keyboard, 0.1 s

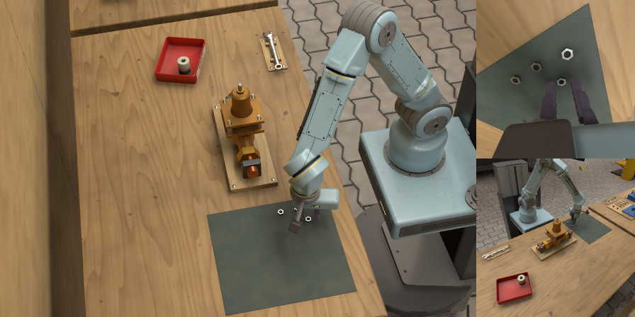R 90 1455 1030, 1 100 3, 100 -1 -8, 22. Base. Camera 1480, -4 77 64, 100 5 0

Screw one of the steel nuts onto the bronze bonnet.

> d1 f2
